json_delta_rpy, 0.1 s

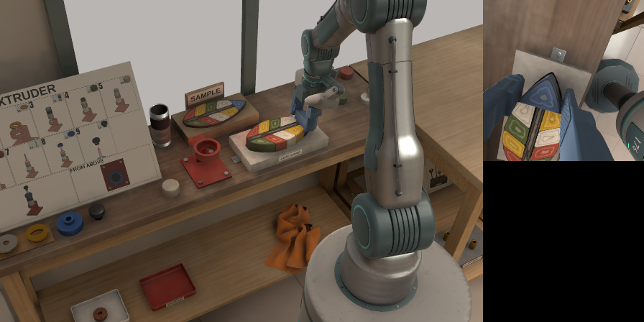R 404 -290 65, 0 0 -100, -93 37 0, 56. Base. Camera -193 740 1049, 45 -56 -69, -77 -64 2

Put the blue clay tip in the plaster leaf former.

{"arm": {"position": {"x": 0.5, "y": 0.4, "z": -1.7}, "grip": 0.47}}
